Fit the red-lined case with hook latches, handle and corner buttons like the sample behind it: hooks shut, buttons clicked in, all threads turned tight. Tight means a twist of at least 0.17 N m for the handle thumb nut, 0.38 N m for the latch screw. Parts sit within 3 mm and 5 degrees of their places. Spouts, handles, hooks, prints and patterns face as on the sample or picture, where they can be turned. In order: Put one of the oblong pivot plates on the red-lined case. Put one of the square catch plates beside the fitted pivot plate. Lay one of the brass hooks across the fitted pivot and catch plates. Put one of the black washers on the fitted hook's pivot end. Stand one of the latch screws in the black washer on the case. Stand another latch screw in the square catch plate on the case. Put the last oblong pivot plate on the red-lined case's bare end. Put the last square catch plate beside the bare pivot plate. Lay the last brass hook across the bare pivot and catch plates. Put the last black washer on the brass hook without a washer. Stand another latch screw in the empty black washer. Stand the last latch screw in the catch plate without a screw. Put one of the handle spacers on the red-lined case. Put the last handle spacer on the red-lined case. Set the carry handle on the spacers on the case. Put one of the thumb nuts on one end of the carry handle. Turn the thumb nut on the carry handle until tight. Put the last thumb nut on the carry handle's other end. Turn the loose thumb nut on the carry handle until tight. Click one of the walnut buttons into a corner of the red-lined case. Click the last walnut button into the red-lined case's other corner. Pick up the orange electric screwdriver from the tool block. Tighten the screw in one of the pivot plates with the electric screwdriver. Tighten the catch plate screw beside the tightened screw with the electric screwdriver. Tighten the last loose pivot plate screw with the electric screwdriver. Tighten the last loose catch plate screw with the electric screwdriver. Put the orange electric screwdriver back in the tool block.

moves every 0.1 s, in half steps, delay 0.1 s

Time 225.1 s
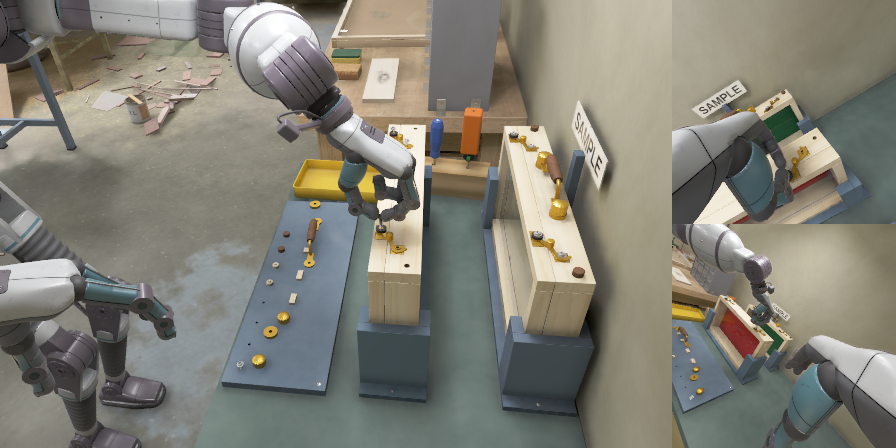C538 R429608340528596510590470532119t521486652i530630654m506630655e281555321 L511628416498600494401499515000t524454632i527432635m509445585e439582529

L501502499
L503504500
L501504501
L501506501
L500508500
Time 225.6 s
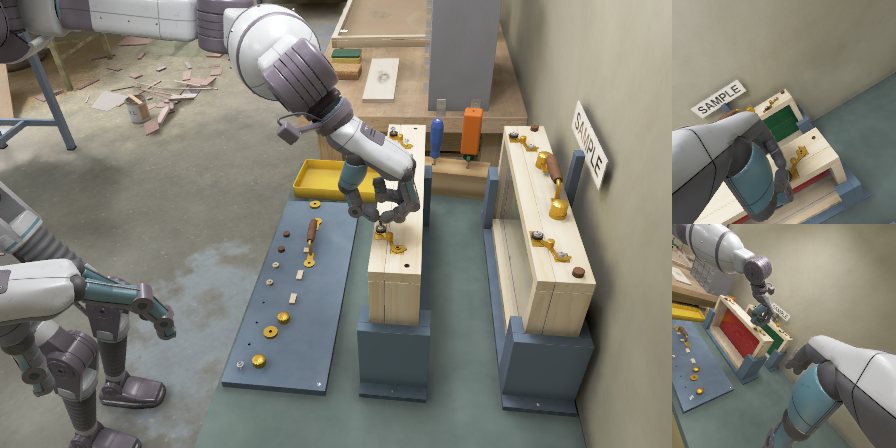C538 R430608340528596510590470532119t521486652i530630654m506630655e281555321 L511629416498600494401499515000t524454632i527432635m509445585e439583529

L500510500
L500508500
L500508500
L500510500
L500510500
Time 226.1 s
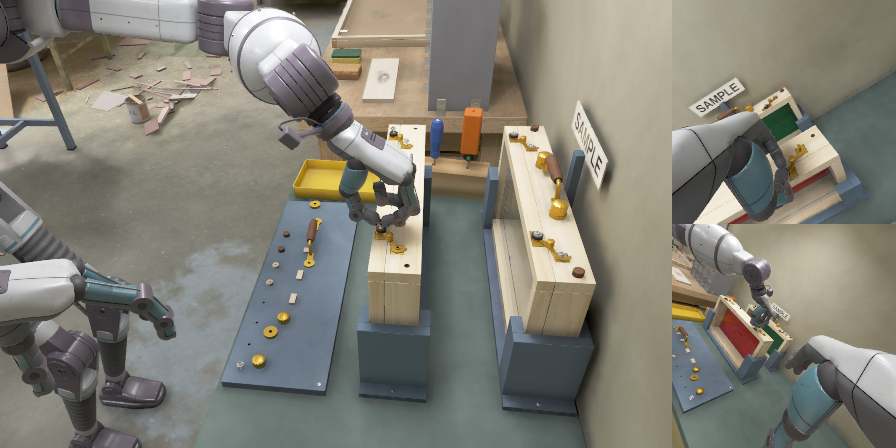C538 R429608340528596510590470532119t521486652i530630654m506630655e281555321 L511631416498600494401499515000t525454633i527431635m509445585e439584529

L500496500
hold
hold
hold
hold
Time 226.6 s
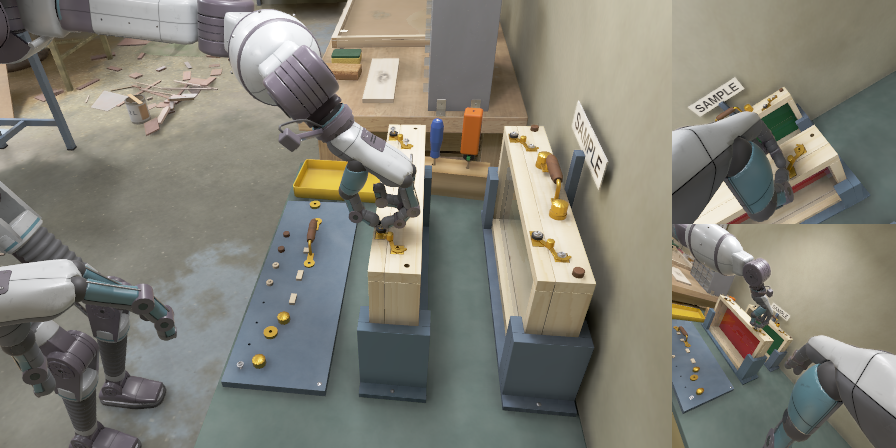C538 R430609340528596510590470532119t521486652i530630654m506630655e281555321 L511631416498600494401499515000t524454633i527431635m509445585e439584529

hold
Li500501500
Lt500500501i500500501
Lt500501500i500499500
hold
Lt500502499i500498499
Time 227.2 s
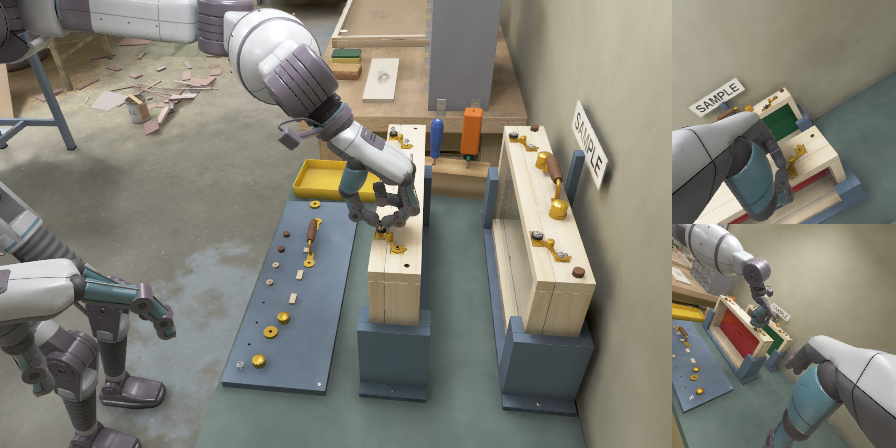C538 R429609340528596510590470532119t521486652i530630654m506630655e281555321 L511630416498600494401499515000t524455633i527431635m509445585e439584529

Lt500502500
Lt500504500i499496500
Lt500503500i499496500m500500501
Lt500502500m500500503
Li500498500m500501504
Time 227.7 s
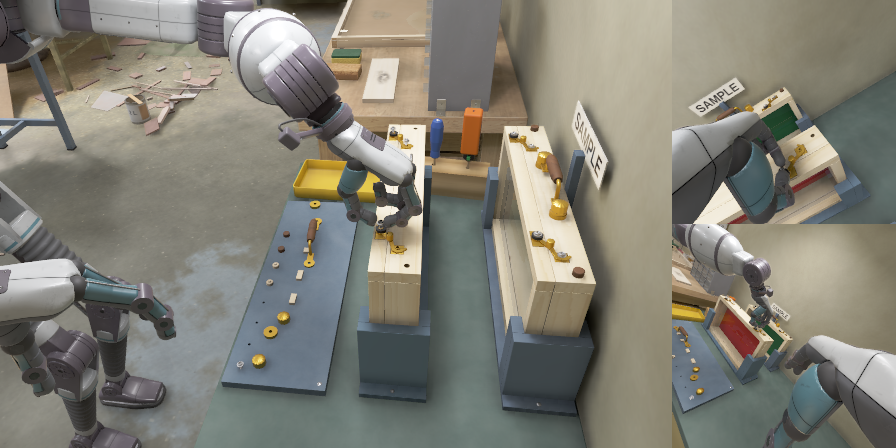C538 R429608340528596510590470532119t521486652i530630654m506630655e281555321 L511630416498600494401499515002t524458633i527426635m509445586e439584529

Lm500501504
Lm500500503
Lm500500503
hold
Lm500500502
L500496500i500499501
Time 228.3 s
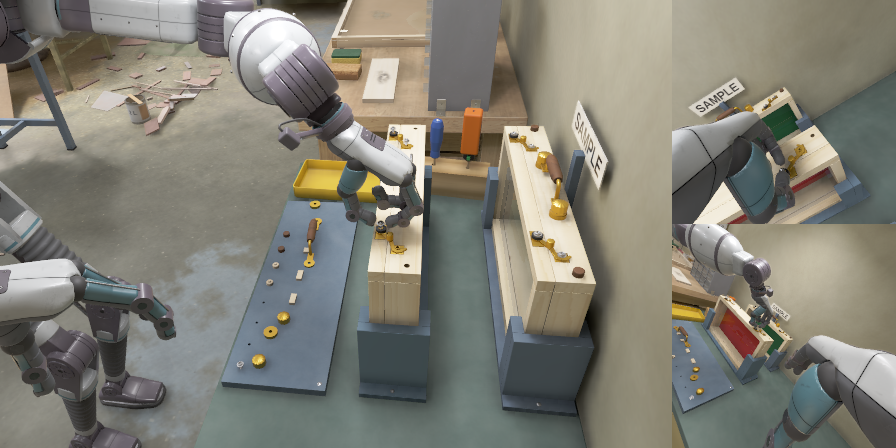C538 R429608340528596510590470532119t521486652i530630654m506630655e281555321 L511630416498600494401499515003t524459633i527425635m509446592e439584529

L500488500
L500474500
L500464503
L489456503
L469452503500502500500
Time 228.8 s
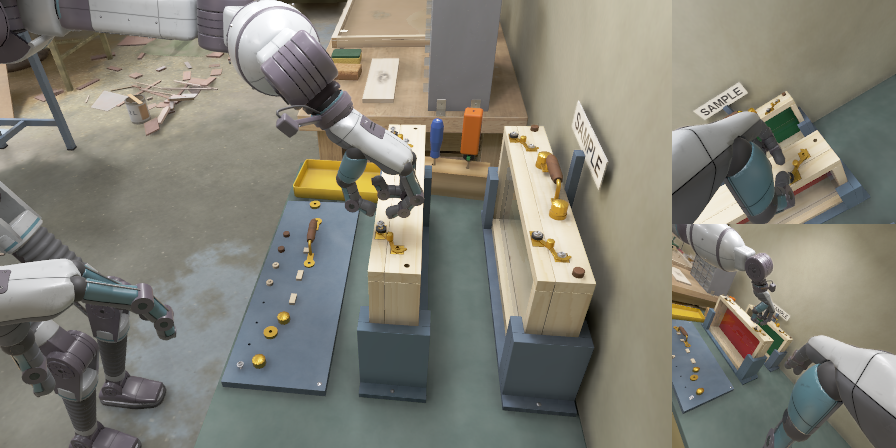C538 R430609340528596510590470532119t521486652i530630654m506630655e281555321 L510623416498600494401499515003t524459633i527424636m509446593e439581529

L441456502500504500500t500501501e505480526
L415470505501506499500e505486531
L400484503503506500500e503496531
L395492505501506501500e501502527
L395496505501506501500e501504524
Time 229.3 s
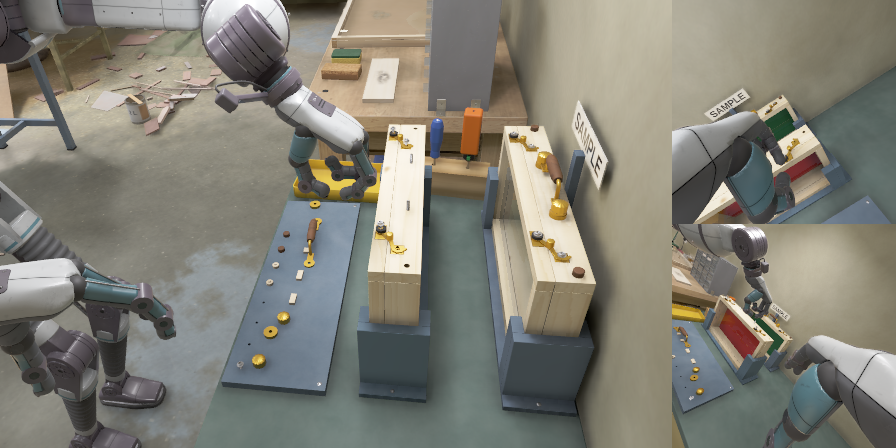C538 R429608340528595510590470532119t521486652i530630654m506630655e281555321 L486616417500600495402501520004t524460634i527424636m509446593e440579537

L395496505501508501500e501504518
L394498503503508503500e500504511
L395502502503506503500e499504504
L401520496504508501500e499514496
L410546488504510501500e497526489
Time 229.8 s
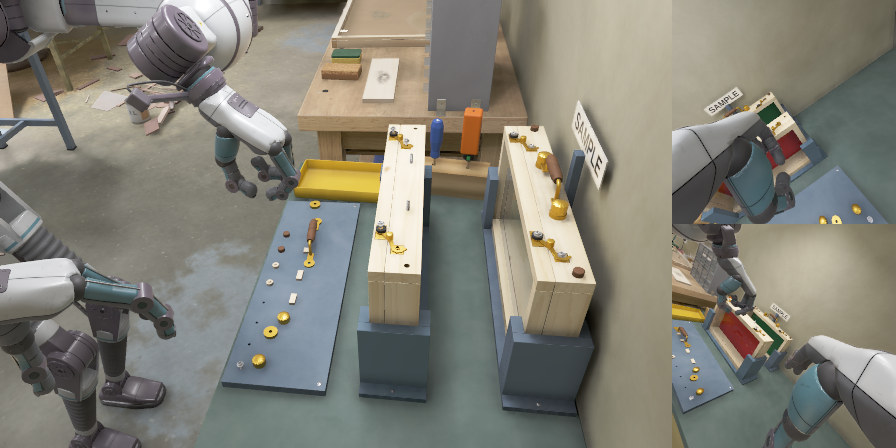C538 R429609340528596510590470532119t521486652i530630654m506630655e281555321 L458618417500600497404501527004t524460634i527424636m509446593e440580541

L429570480501508501500e494538483
L455584474501508501500e492544480
L473598473503508500500e490550479
L488600470503508500500e489550477
L493600470501506501500e487550479
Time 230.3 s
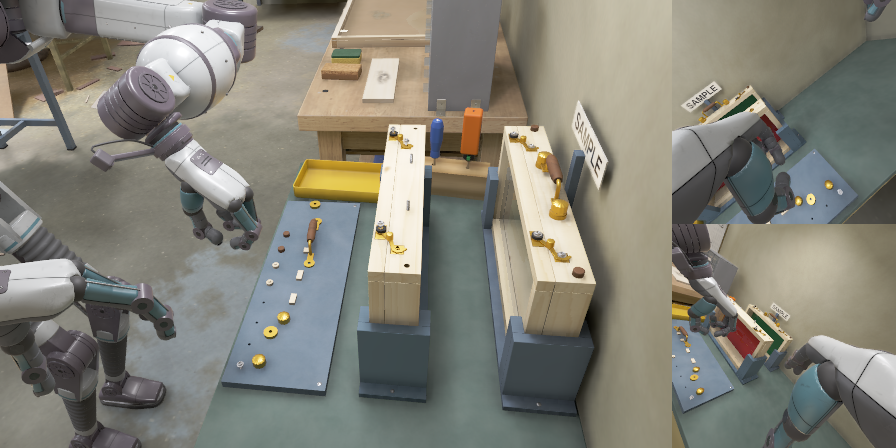C538 R430609340528596510590470532119t521486652i530630654m506630655e281555321 L449639411499600499406500533004t524460634i527424636m509446593e438592535

L496600470500506500500e486550480
L495600472499506499500e485550481
L496602476499506499500e483550483
L499602482500506500500e482548487
L497604489501506499500e482550490
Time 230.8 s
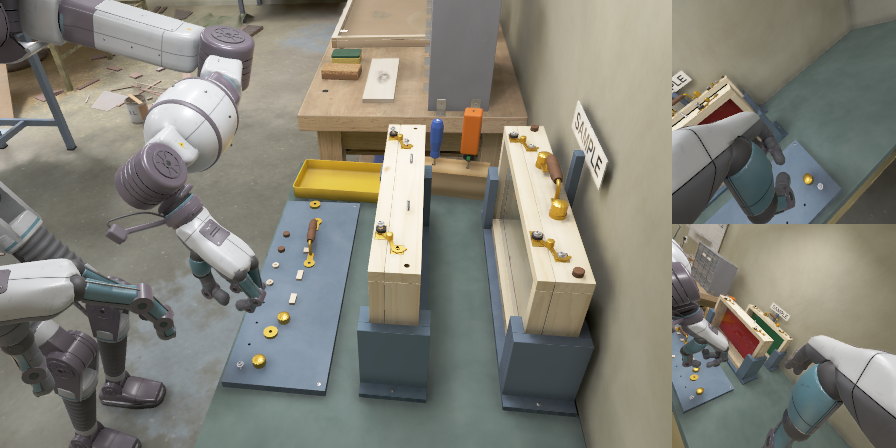C538 R429608340528596510590470532119t521486652i530630654m506630655e281555321 L448669404499600500408499539004t524460634i527424636m509446593e434605530

L499598493499506499500e482548496
L499592499499504499500e483544500
L501570501499502499500e486532500
L500550500
L500528500
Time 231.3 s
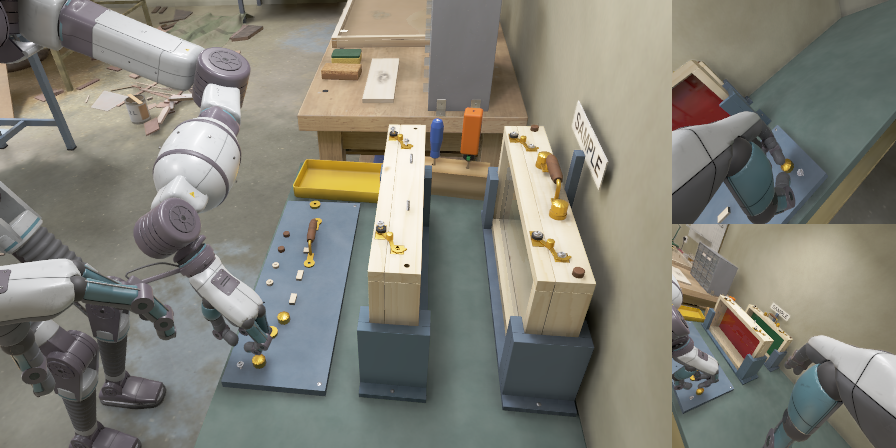C538 R430608340528596510590470532119t521486652i530630654m506630655e281555321 L448689403500600500409500542004t524460634i527424636m509446593e430615529

hold
hold
hold
hold
L497504491
L493508482
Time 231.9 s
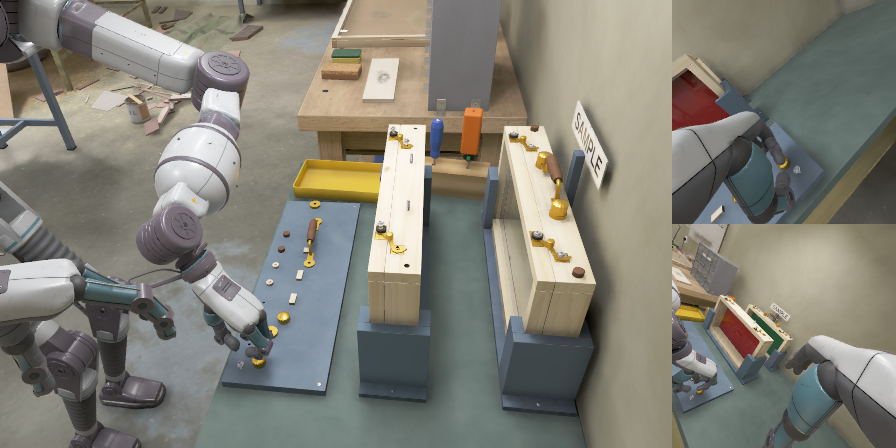C538 R429608340528596510590470532119t521486652i530630654m506630655e281555321 L448689403500600500409500541004t524460634i527424636m509446593e429616528

L492514480
L493518484
L496520493
L499516499
L500508500
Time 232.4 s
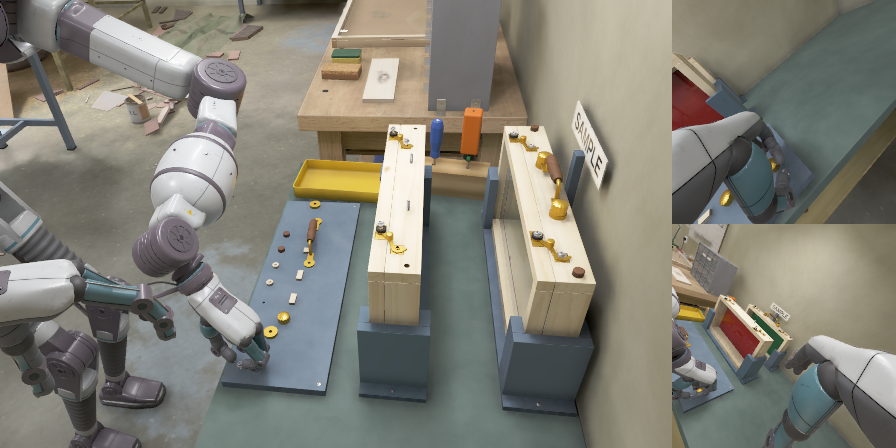C538 R429609340528596510590470532119t521486652i530630654m506630655e281555321 L447694400500600500409500541004t524460634i527424636m509446593e427619525

hold
hold
Lt500498500i500502500
Lt500494500i500505500
Li500506500
Li501506500
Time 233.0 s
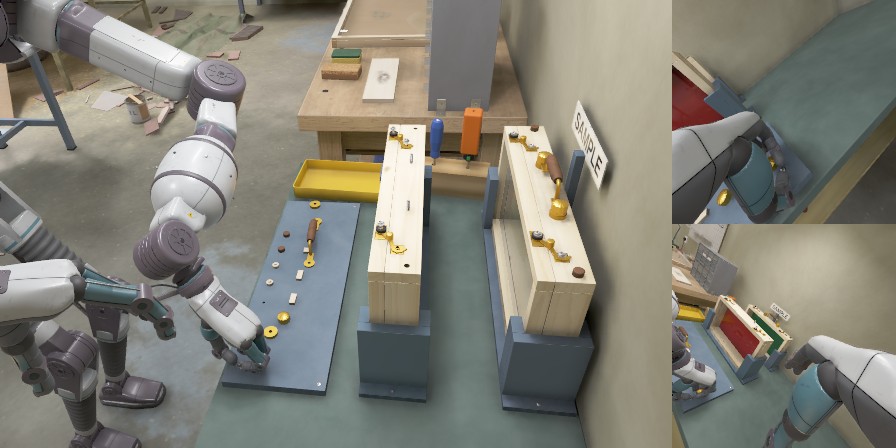C538 R429609340528596510590470532119t521486652i530630654m506630655e281555321 L447694400500600500409500541000t524456634i527427636m509446593e427620525

Lt500497500i501506500
Lt500500499i500502499m500500499
Lt500499498i500502498m500500496
Li500501498
Lt501496499i501503499m500500496
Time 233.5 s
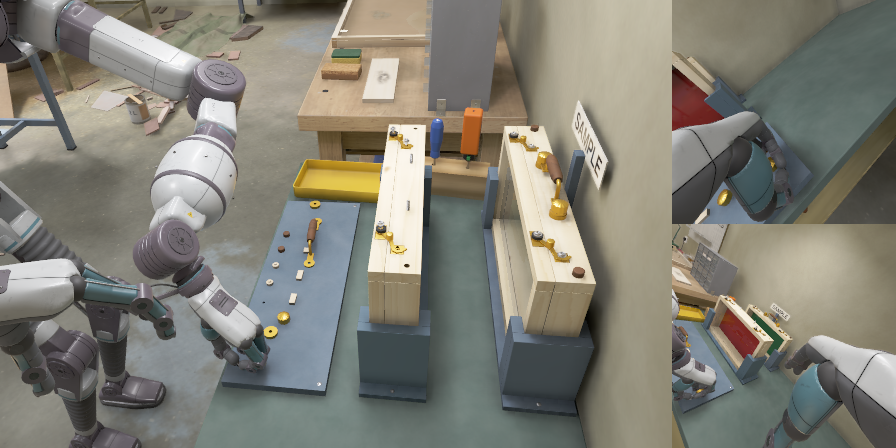C538 R429609340528596510590470532119t521486652i530630654m506630655e281555321 L446694400500600500409500541000t524455633i527431635m509446590e427620525

Lm500500496
Lm500500496
Lm500500496
L500498500
L500496500e506490500
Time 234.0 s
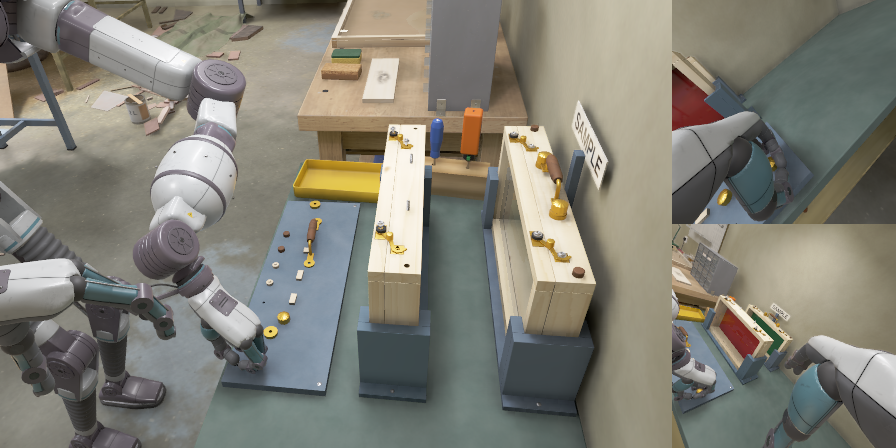C538 R429608340528596510590470532119t521486652i530630654m506630655e281555321 L446694400500600500409500541000t524454633i528431636m509446584e427619525

L500492500
L500488500
L500486500
L503482500
L503478500
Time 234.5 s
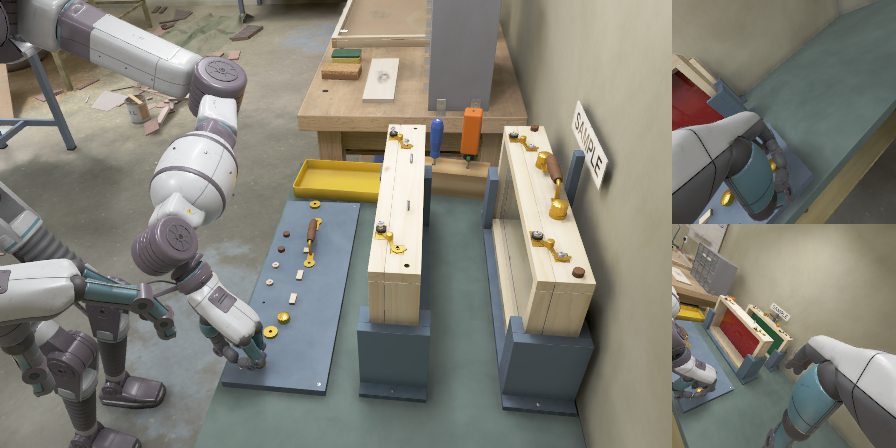C538 R429608340528596510590470532119t521486652i530630654m506630655e281555321 L446691400500600500409500541000t524454633i528431636m509446584e428617525

L500468500
L500448500e513472502
L500426500e518460502
L501406504501496501500e520454503
L500396508501494501500e518452504
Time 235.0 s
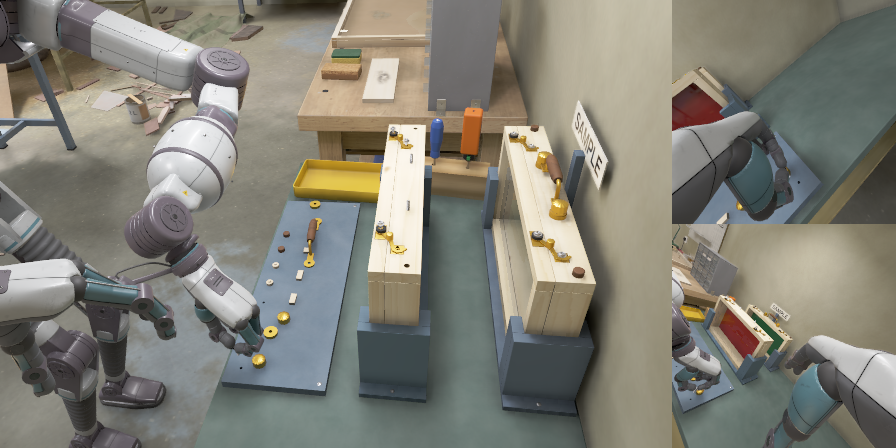C538 R430609340528596510590470532119t521486652i530630654m506630655e281555321 L447675400500600500409500541000t524454633i528431636m509446584e432610526

L503392514500494500500e518446507
L504394518501494501500e518448510
L504394521501494501500e517448509
L504394521503494500500e517446509
L504392521503492500500e515444507
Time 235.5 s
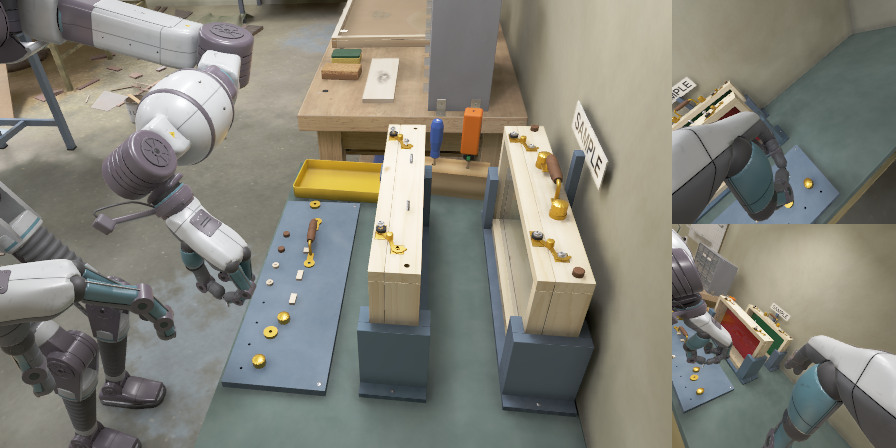C538 R430608340528595510590470532119t521486652i530630654m506630655e281555321 L447646405500600500406500535000t524454633i528431636m509446584e437595529

L507394521501492501500e513446507
L521396519500492500500e511444509
L539404517500492500500e510446507
L564426510501492501500e507456504
L588450504501492501500e504466499
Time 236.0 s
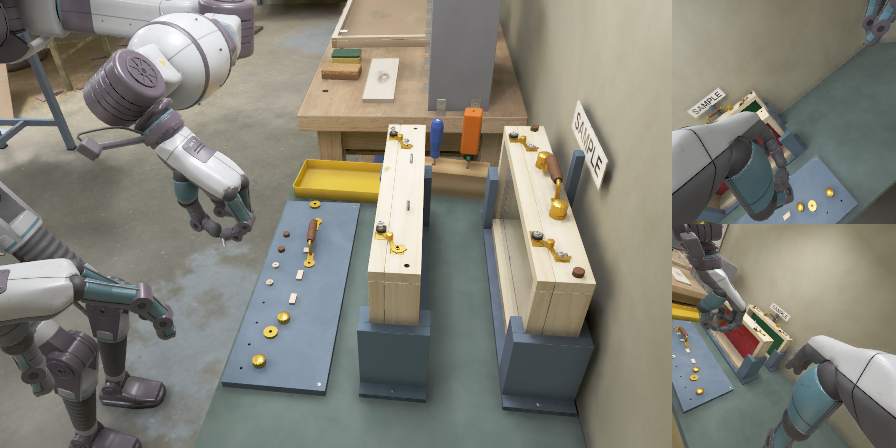C538 R429608340528595510590470532119t521486652i530630654m506630655e281555321 L455620409500600500404500528000t524454633i528431636m509446584e439582531

L603478497501492499500e501480493
L608498492501492499500e499490487
L608508490500494500500e499494482
L608508490499494499500e497498480
L609510491499494499500e496498473
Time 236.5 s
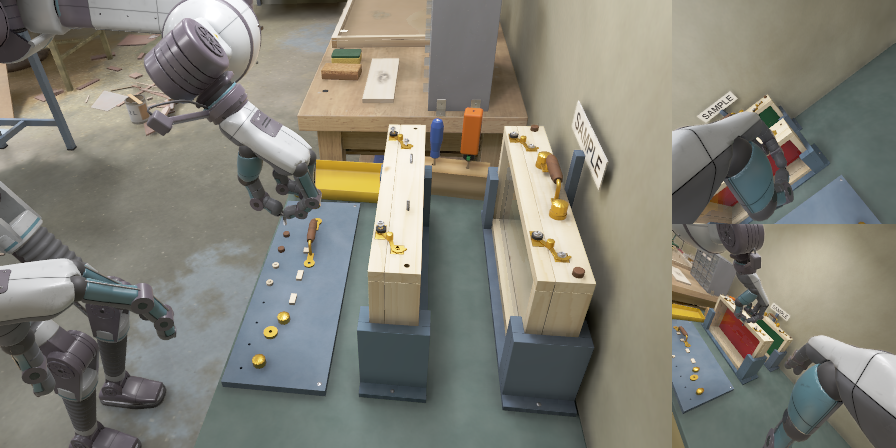C538 R429609340528596510590470532119t521486652i530630654m506630655e281555321 L481618408498600501403498523000t524454633i528431636m509446584e439578527

L609508491499494496500e495494466
L608514490499494496500e493494459
L605518490500494497500e491498453
L591522492500494497500e491502453
L569528494499496496500e492508460
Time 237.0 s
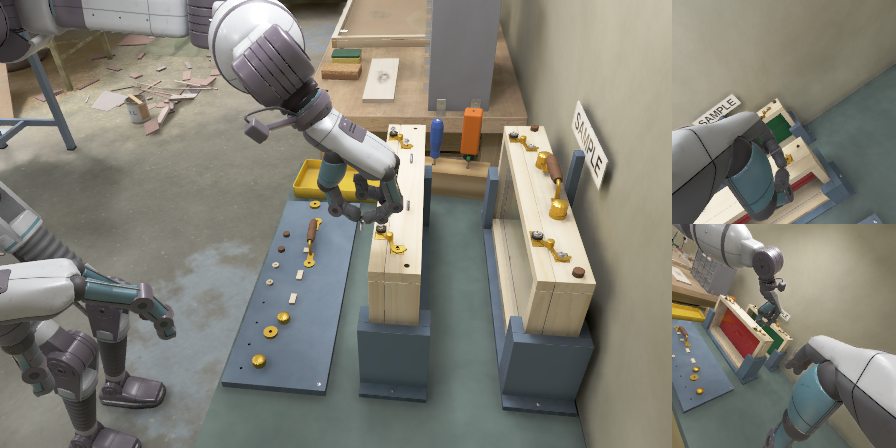C538 R429609340528596510590471532119t521486652i530630654m506630655e281555321 L509621406498600501401498517000t524454633i528431636m509446584e437577514

L540528495499498496500e495502477
L518524499e499496493
L506516500e501494501
L501512499499500499500e501494504
Le500494503
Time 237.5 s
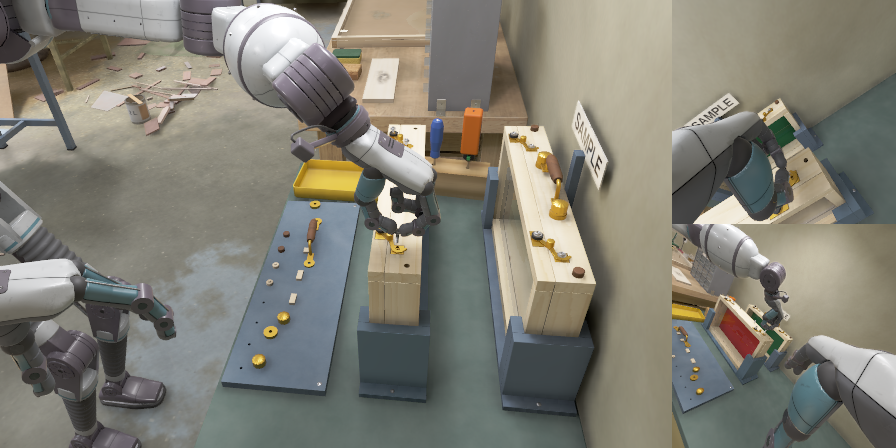C538 R429609340528596510590470532119t521486652i530630654m506630655e281555321 L517627406500600500401500515000t524454633i528431636m509446584e437576511

hold
L500500500
hold
hold
hold
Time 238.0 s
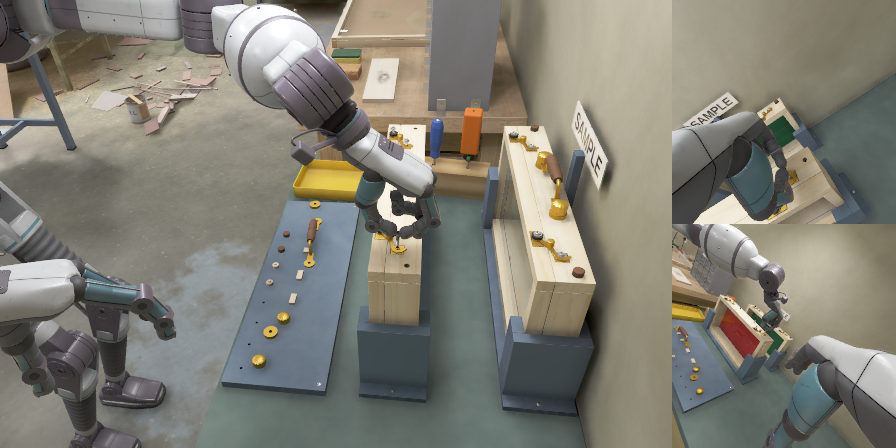C538 R430609340528596510590470532119t521486652i530630654m506630655e281555321 L517627405500600500401500515000t524454633i528431636m509446584e437576512

L500500500499500499500
L499504501496500496500
L499506501496500496500
L500506503
hold
L500504500
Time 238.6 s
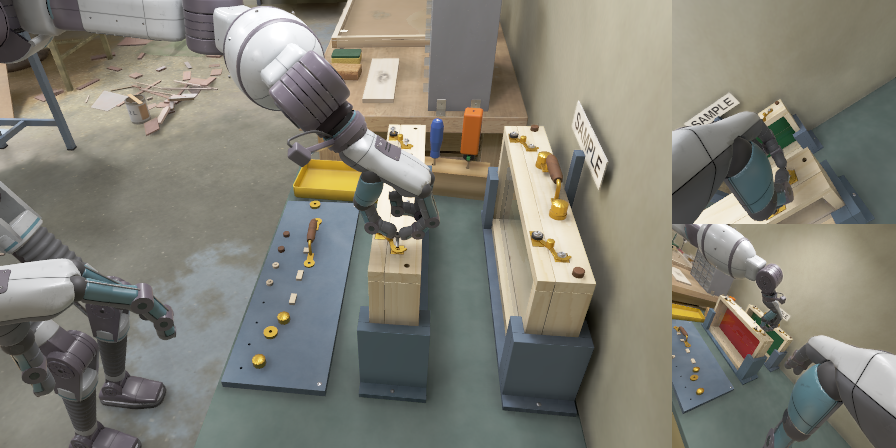C538 R430608340528596510590470532119t521486652i530630654m506630655e281555321 L517628406502600498401503515000t524454633i528431636m509446584e437577514

hold
L500504500
hold
L500504500
L500504500
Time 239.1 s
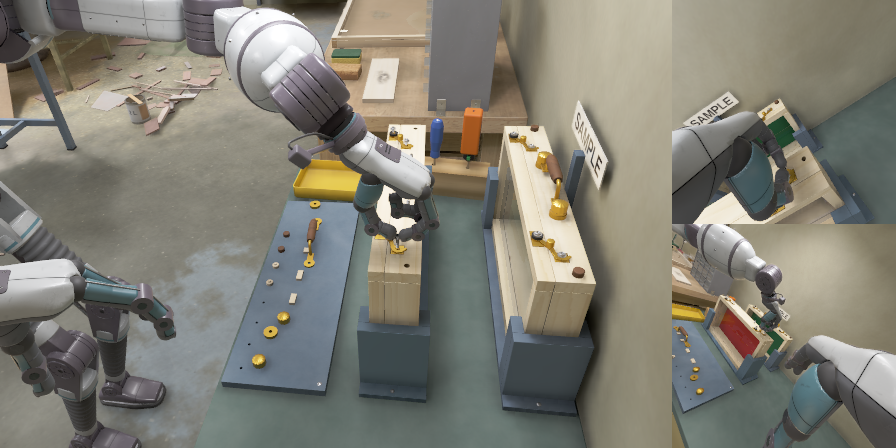C538 R429608340528596510590470532119t521486652i530630654m506630655e281555321 L517629406502600498401502515000t524454633i528431636m509446584e437577514

L499508499
L499508499
L500510500
L500508500
L500508500
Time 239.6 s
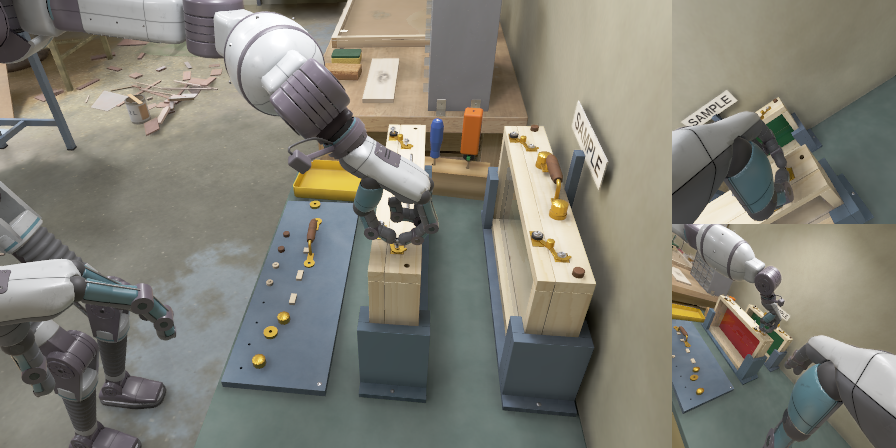C538 R429609340528596510590470532119t521486652i530630654m506630655e281555321 L517631405502600498401502515000t524454633i528431636m509446584e437579514

L500508500
L500508500
L500500500
hold
hold
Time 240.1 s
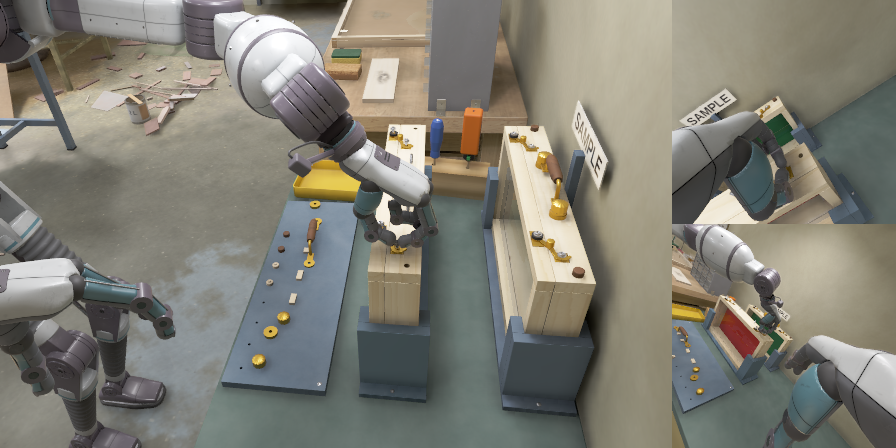C538 R429609340528596510590470532119t521486652i530630654m506630655e281555321 L517632405502600498401502515000t524454633i528431636m509446584e437579514

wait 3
Lt501499499i500502499
Lt501500500i500501500
Lt500501500i500499500
L500500500t500501500
Lt500501500i500498500
Lt500502500i500498500
Lt500505500i499494500m500500501
Lt500504500m500500505
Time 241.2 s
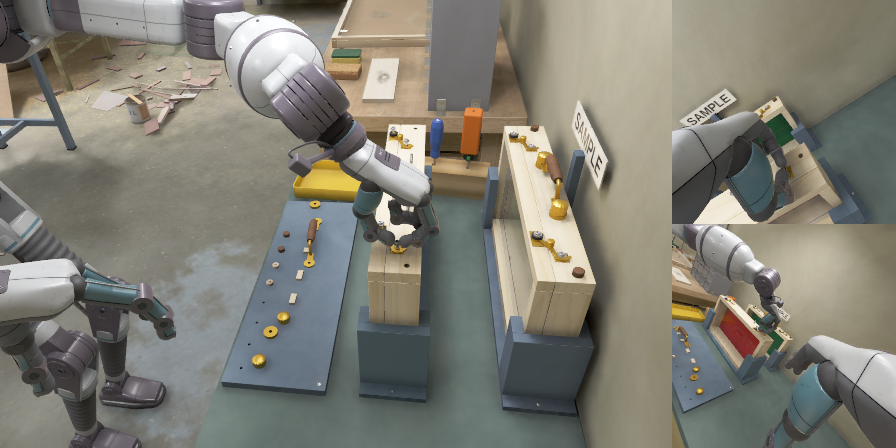C538 R429608340528596510590470532119t521486652i530630654m506630655e281555321 L517632405502600498401502515000t524456633i528429636m509446584e437579514

Lt500502500m500500507
Lm500500506
Lm500500504
hold
Lm500500502
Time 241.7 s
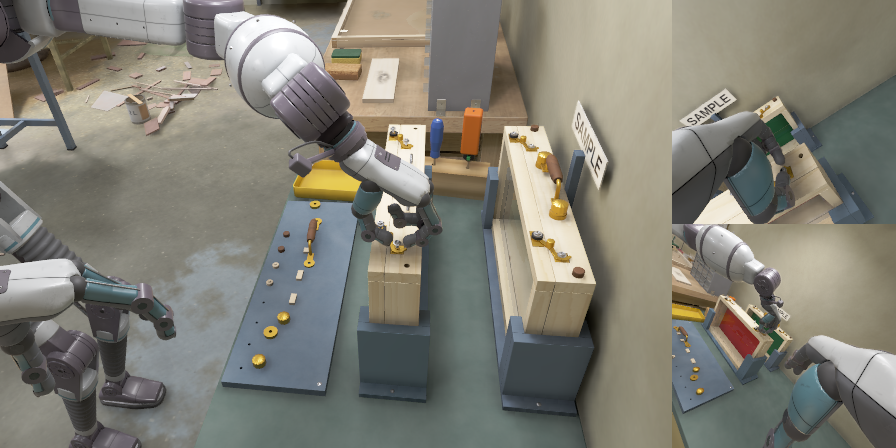C538 R429608340528596510590470532119t521486652i530630654m506630655e281555321 L517632405502600498401502515003t524459633i527424636m509446593e437579514

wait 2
L500492500t500503500i499497500
L500480500t500507500i499494499
L500468500t500508500i499493499
L497460503
L483454514
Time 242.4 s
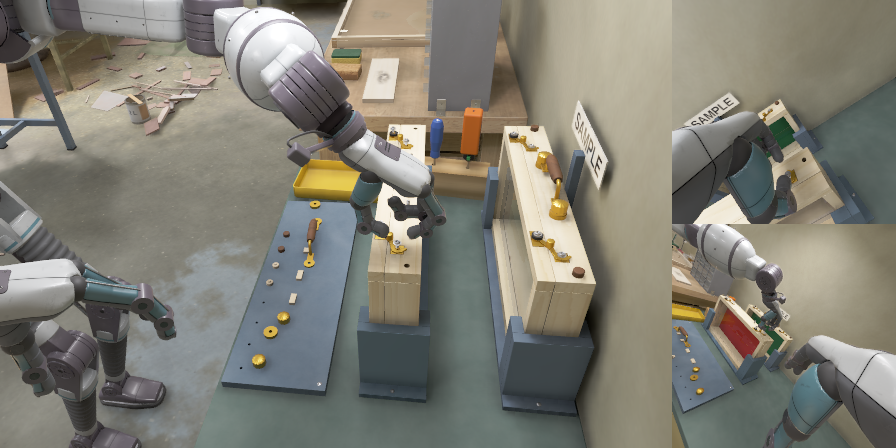C538 R430609340528596510590470532119t521486652i530630654m506630655e281555321 L517625405502600498401503515014t524466633i526417635m509446593e437576514

L464454529
L443466548e515484575
L427478563e515490592
L420488570e510498593
L417496570e506504589
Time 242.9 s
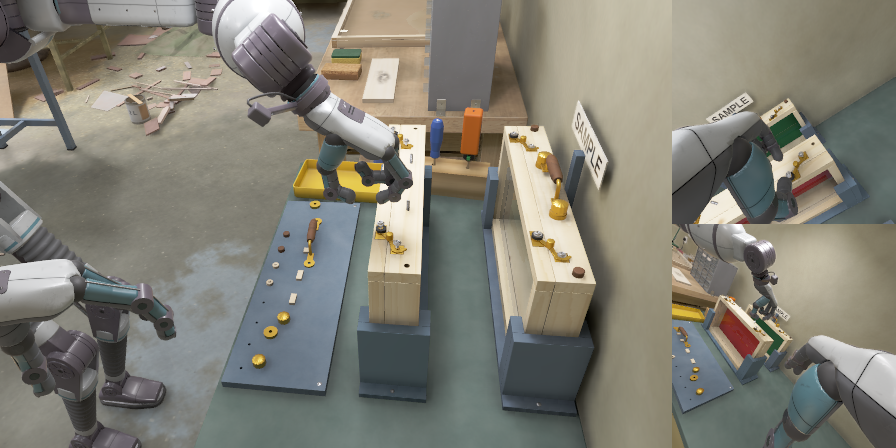C538 R429608340528595510590470532119t521486652i530630654m506630655e281555321 L501617418503600497401504515015t524467633i526417635m509446593e440574534

L417496567e502504582
L417498567e499504576
L417496567e497500574
L419500571e495502572
L426506579e491506573
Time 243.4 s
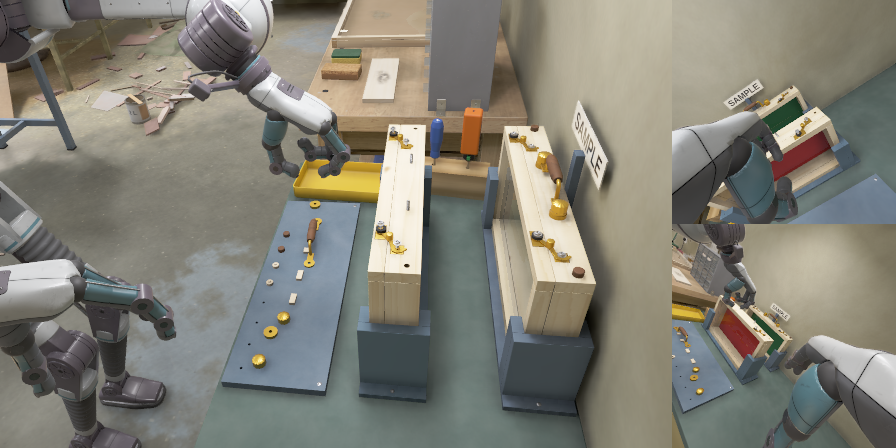C538 R429609340528595511590470532119t521486652i530630654m506630655e281555321 L477616438503600497401504515015t524467633i526417635m509446593e440575556

L436514583504500504500e487510580
L453524589e482512585
L468538593e477520590
L486550595e472524592
L502552593e467526592
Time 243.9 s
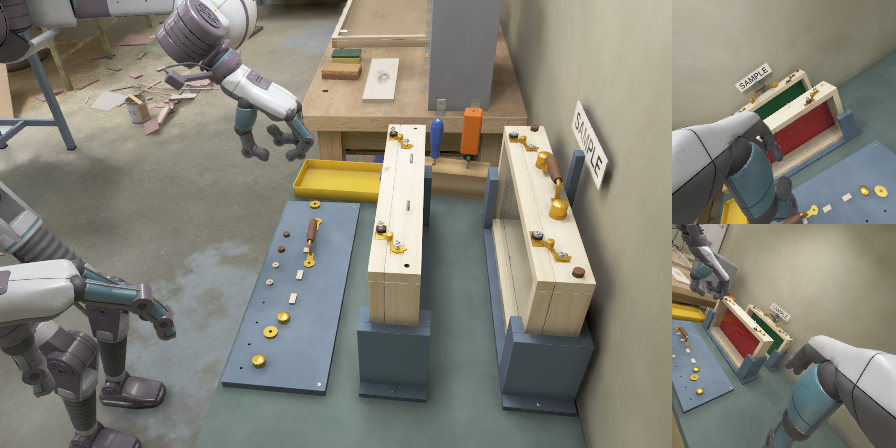C538 R429608340528595510590470532119t521486652i530630654m506630655e281555321 L468623460503600499401503515015t524467633i526417635m509446593e434579580

L509558589e464526586
L513556588e460520584
L513558588500500503500e457520582
L515558589e454520579
L513560591e451518576
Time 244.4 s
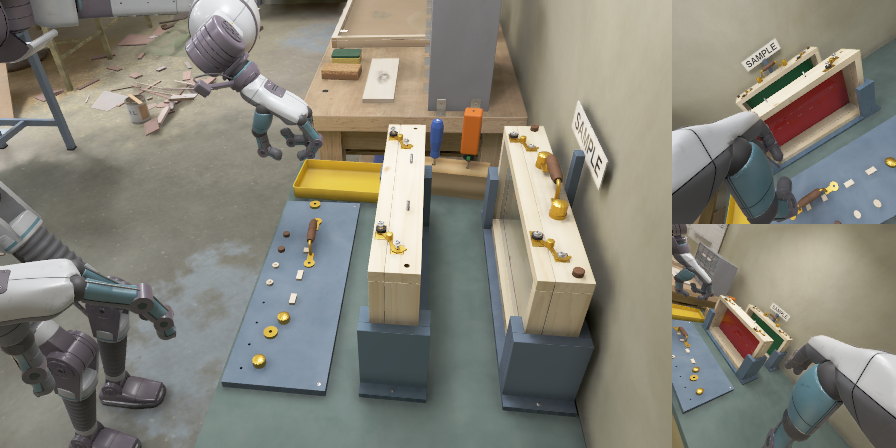C538 R429609340528595510590470532119t521486652i530630654m506630655e281555321 L471639484501600499401501515015t524467633i526417635m509446593e423585603

L515556589e450514572
L513556588e448512567
L513558588501500501500e449510565
L513558588e449510559
L515560586e449508556
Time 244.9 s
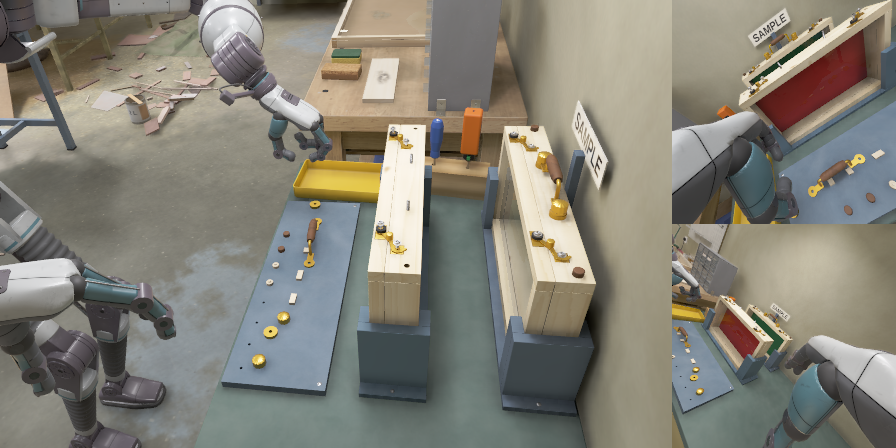C538 R429609340528595510590470532119t521486652i530630654m506630655e281555321 L474654508500600500401500516015t524467633i526417635m509446593e409588621

L513566582e451510548
L512572572e457514539
L508586554e470524521
L505594531e484530504
L503594514
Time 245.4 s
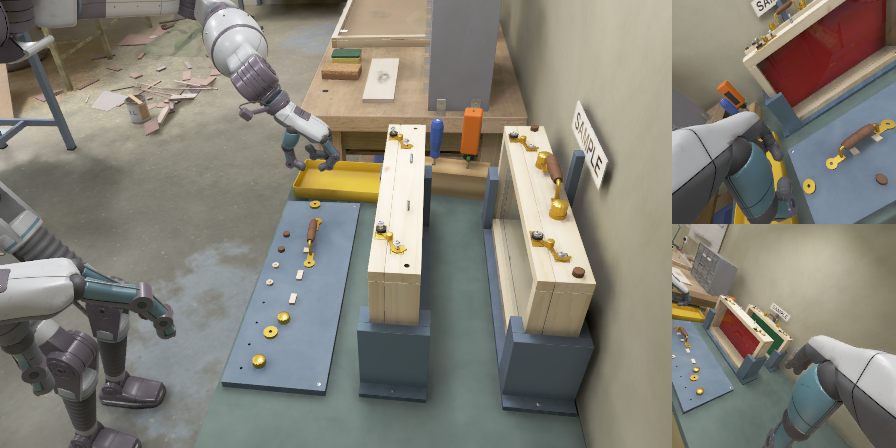C538 R429608340528595510590470532119t521486652i530630654m506630655e281555321 L477678525500600500401500516015t524467633i526417635m509446593e400593629

L500584503
L499562499500498500500
L500540500
L500518500
hold
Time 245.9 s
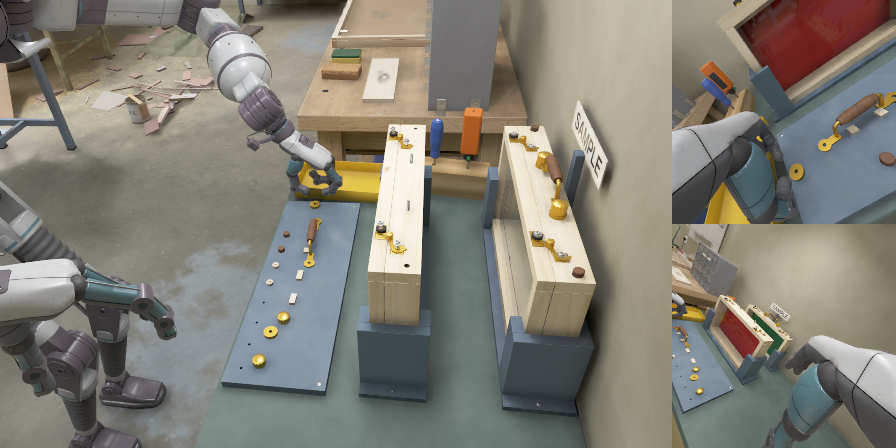C538 R430608340528596510590470532119t521486652i530630654m506630655e281555321 L477690525500600500401500515015t524467633i526417635m509446593e399600627

hold
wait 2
L499504490
L497508480e514504486
L497514477
L499518482
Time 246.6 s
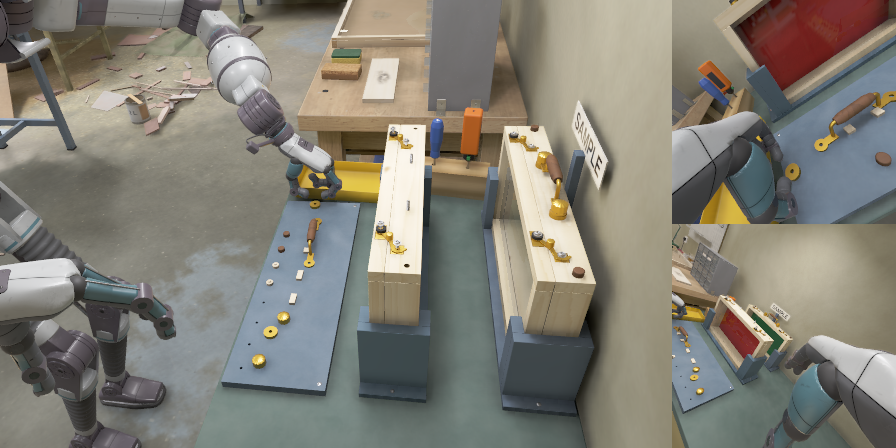C538 R429609340528596510590470532119t521486652i530630654m506630655e281555321 L477692522500600500401500515015t524467633i526417635m509446593e401601624

L497520491
L499516499
hold
L500502500
hold
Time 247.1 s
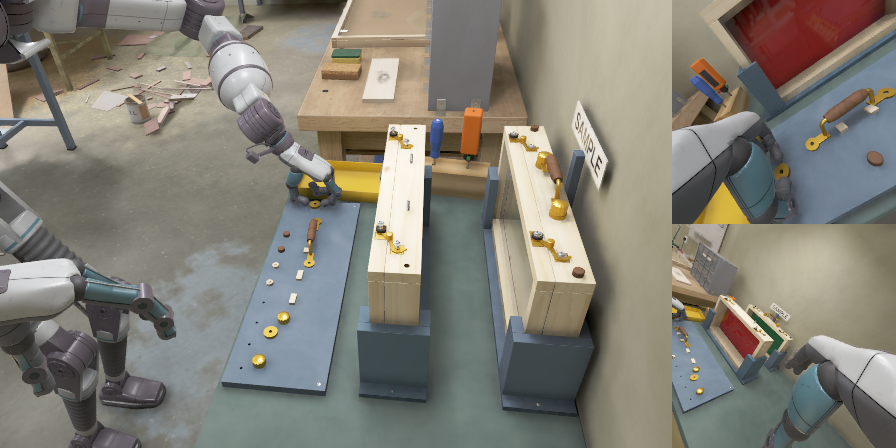C538 R429608340528596510590470532119t521486652i530630654m506630655e281555321 L476695521500600500401500515015t524467633i526417635m509446593e402603623

hold
Lt500496500i500503500
Lt500495500i501505500
hold
Li501505500
Li500504500
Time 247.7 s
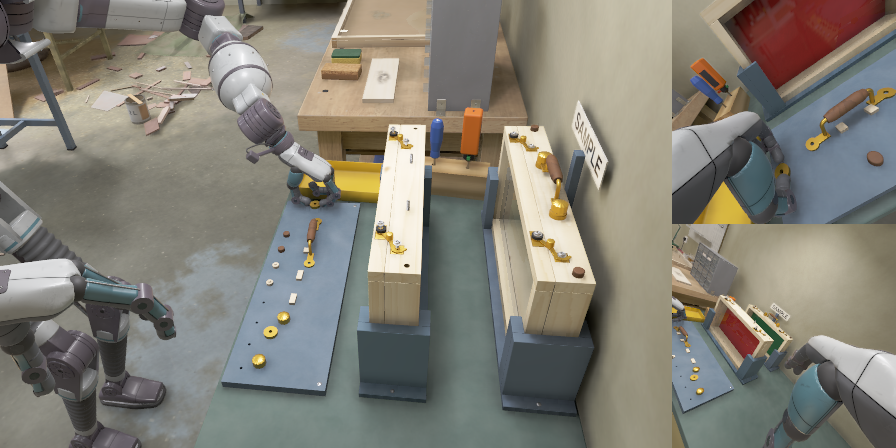C538 R429608340528596510590470532119t521486652i530630654m506630655e281555321 L476695521500600500401500515008t524463634i527422635m509446593e402603623

Lt500499500i500504501
Lt500501499i500501499
Lt500499498i500502498m500500497
Lt501496497i501504497m500501496
Li501503498
